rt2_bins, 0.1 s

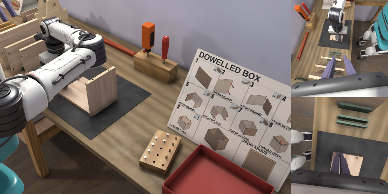R 467 61 33, 0 0 -100, 99 -12 0, 4. L 451 271 283, 6 -43 -90, -99 -13 0, 34. Base. Camera -192 -743 812, 65 40 -65, 54 -84 1

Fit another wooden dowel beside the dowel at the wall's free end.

0 128 128 128 128 128 128 219 128 128 128 128 128 128 188 128 128 128
